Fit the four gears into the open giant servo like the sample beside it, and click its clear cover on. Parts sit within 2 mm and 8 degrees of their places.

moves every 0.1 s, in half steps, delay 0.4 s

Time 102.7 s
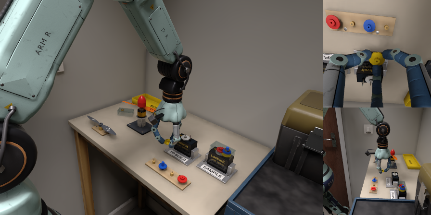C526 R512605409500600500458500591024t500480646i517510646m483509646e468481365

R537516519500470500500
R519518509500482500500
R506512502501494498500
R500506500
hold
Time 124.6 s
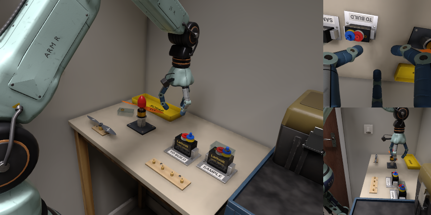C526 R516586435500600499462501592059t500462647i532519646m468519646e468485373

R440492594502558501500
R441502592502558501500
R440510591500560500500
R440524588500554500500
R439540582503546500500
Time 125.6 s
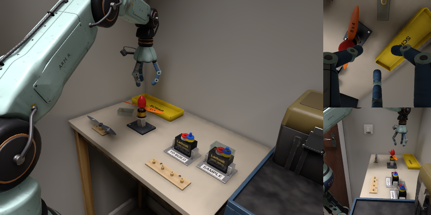C526 R483583483500600499561501579059t500462647i532519646m468519646e458507401

R469576487500500500500
R481552486
R489530491
R495514493
hold
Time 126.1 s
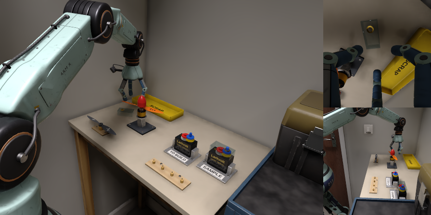C526 R469606490500600500568501573059t500462647i532519646m468519646e453516408

hold
hold
R502502501500492500500
R500506503500484500500
R500514500500484500500
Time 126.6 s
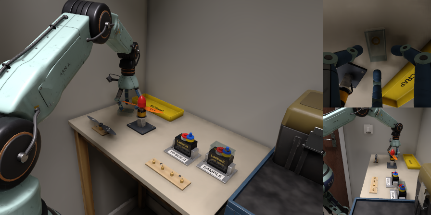C526 R466614487500600499568501573059t500462647i532519646m468519646e452517409

R500520500500490500500
R500522500500494500500
R500522500
R500520500
R500516500
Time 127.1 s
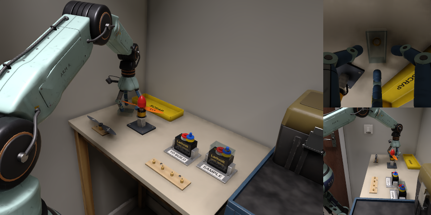C526 R466617487500600499561501579059t500462647i532519646m468519646e452518409

R500508500
R500504500
hold
Rt500505500i496498500m504498500
hold
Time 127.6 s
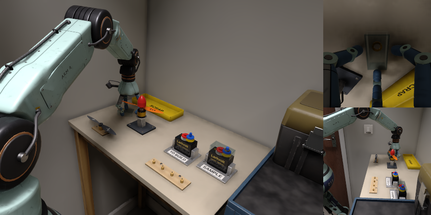C526 R466622487500600499560501580059t500462647i532519646m468519646e452520410

Rt500505500i496498500m504498500
Rt500505500i496498500m504498500
Rt500505500i496498500m504498500
Rt500505500i496498500m504498500
Rt500502500i499499500m504497500
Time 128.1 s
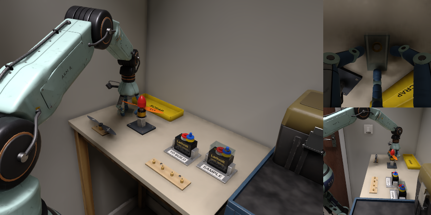C526 R466622487500600499560501580052t500466647i529517646m471517646e452521410

Rt500502499i497498499m502498499
Rt500506498i492495497m507495497
Rt500510496i487492495m511493495
hold
hold
R500488500t500516494i480488491m519490492
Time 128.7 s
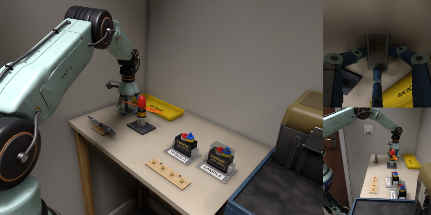C526 R466622487500600499560501580044t500470647i527516647m474515647e452521410

R502470501t500525488i470481482m530484483
R506448505t500527487i468480480m531483481
R513434506
R520420507
R527408502
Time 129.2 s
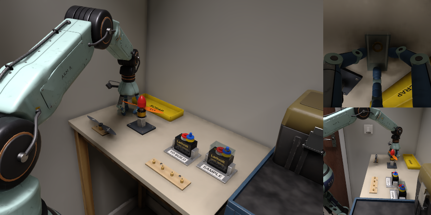C526 R466621487500600499560501580041t500472646i525515646m476514646e452520410

R532408493500490500500m529483482
R537410485500478500500
R545420473500460500500
R552426461500444500500
R559438448498432499500
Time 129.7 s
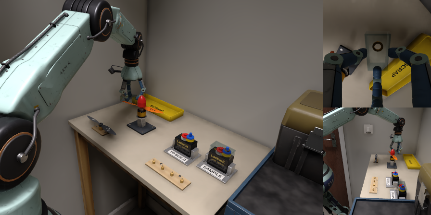C526 R471602489500600499560501580039t500473646i524515646m477514645e453514407

R561452439498426499500
R562466432498422499500
R561478426498420499500
R561490423498420499500
R561500421500420500500i469479479
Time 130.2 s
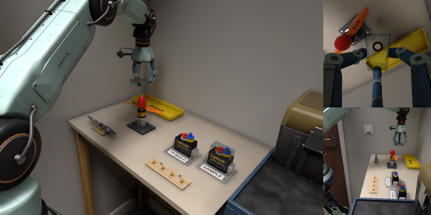C526 R484581480500600500522500597039t500473646i524515646m477514645e458503398

R558510421500422500500
R555516421498422499500
R555524421498420499500
R552530421498422499500
R551538423498422499500
